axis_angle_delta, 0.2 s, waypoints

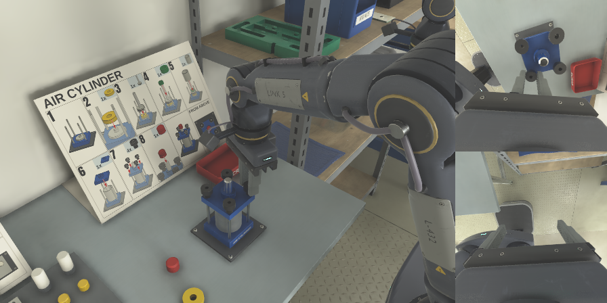R 329 -235 207, 0 0 -100, 0 -100 0, 110. L 471 164 139, 0 0 -100, 93 -36 0, 23. Base. Camera 141 588 650, 53 -58 -62, -74 -67 -1

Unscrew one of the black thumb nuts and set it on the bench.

right position: 0.0 0.0 0.0
left position: -0.1 0.0 0.1; rotation: 0.00 0.00 1.00 30.9; gripper: 0.0
base: 0.0 0.0 0.0
